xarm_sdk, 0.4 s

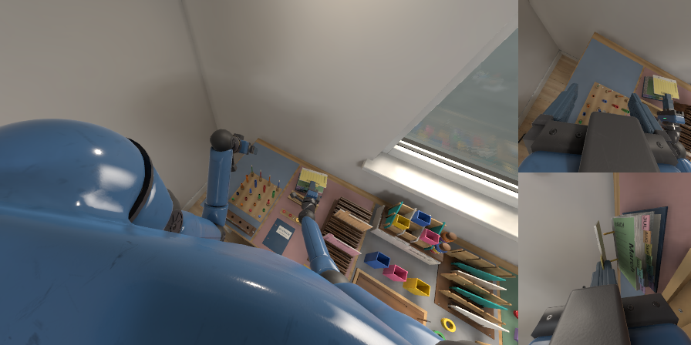R 609 -48 856, 97 9 -25, -24 -2 -97, 2. L 510 300 1083, 57 0 -82, 13 -99 9, 94. Base. Camera 92 29 1695, 47 22 -86, 43 -90 0
right.set_servo_cartesian([609.2, -47.7, 855.5, -104.2, 0.1, -84.6])
right.set_gripper_position(17)
left.set_servo_cartesian([510.1, 299.8, 1083.5, 173.9, -34.1, 10.7])
left.set_gripper_position(850)
base.move(0.0, 0.0, 0.0)

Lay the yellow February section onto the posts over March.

right.set_servo_cartesian([609.5, -47.7, 853.8, -104.2, 0.0, -84.5])
right.set_gripper_position(0)
left.set_servo_cartesian([509.9, 299.8, 1083.6, 173.9, -34.1, 10.7])
